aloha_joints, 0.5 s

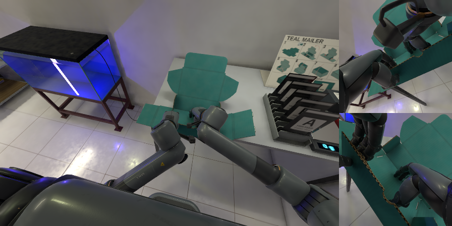R joints 27 35 -56 113 14 -69 49, 517 -25 798, 1 0 -100, 93 36 1, 81, tips 15 -3 123, 28 94 125, 6 94 124, -17 95 121. L joints -5 15 -46 126 -30 -81 51, 445 73 839, 18 1 -98, -98 -11 -18, 7, tips 18 -41 118, 25 -61 121, 6 -68 122, -15 -73 121. Torso joints 621. Base. Camera 120 17 1369, 59 14 -79, 23 -97 0
[-0.095, 0.267, -0.809, 2.201, -0.531, -1.419, 0.897, 0.08, 0.018, -0.041, 0.118, 0.025, -0.061, 0.121, 0.006, -0.068, 0.122, -0.015, -0.073, 0.121, 0.465, 0.618, -0.975, 1.980, 0.238, -1.212, 0.863, 0.84, 0.015, -0.003, 0.123, 0.028, 0.094, 0.125, 0.006, 0.094, 0.124, -0.017, 0.095, 0.121, 0.621, 0.000, 0.000, 0.000]

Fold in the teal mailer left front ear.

[-0.071, 0.270, -0.807, 2.203, -0.482, -1.425, 0.843, 0.00, 0.020, -0.058, 0.112, 0.024, -0.047, 0.117, 0.006, -0.057, 0.121, -0.014, -0.062, 0.121, 0.444, 0.621, -0.988, 1.959, 0.212, -1.171, 0.867, 0.82, 0.017, -0.001, 0.123, 0.028, 0.093, 0.125, 0.006, 0.094, 0.125, -0.017, 0.095, 0.121, 0.621, 0.000, 0.000, 0.000]
